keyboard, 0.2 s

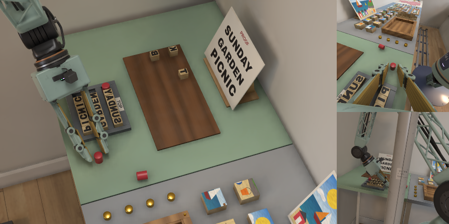R -178 1242 769, 39 71 -59, -84 1 -55, 35. Camera 1274, 1 81 58, 100 -1 0

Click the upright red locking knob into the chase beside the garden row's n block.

> r25 e1
